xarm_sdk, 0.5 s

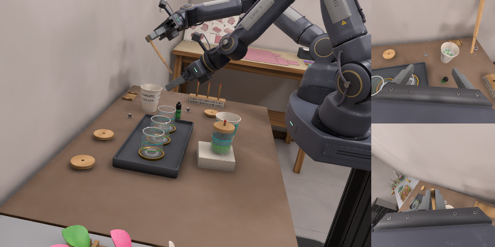R 700 -102 257, 46 81 -35, 59 -58 -56, 11. L 567 43 148, 72 -19 -67, -25 -97 0, 99. Base. Camera 421 1112 462, 9 -92 -39, -98 -14 12
right.set_servo_cartesian([700.1, -102.4, 257.5, -121.7, -48.8, -4.8])
right.set_gripper_position(84)
left.set_servo_cartesian([567.2, 42.8, 148.0, -179.8, -48.1, -14.7])
left.set_gripper_position(769)
base.move(0.0, 0.0, 0.0)

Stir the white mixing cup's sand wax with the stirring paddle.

right.set_servo_cartesian([670.8, -65.7, 258.5, -98.0, -88.5, -11.0])
right.set_gripper_position(0)
left.set_servo_cartesian([604.5, -36.5, 124.3, -180.0, -53.5, -15.1])
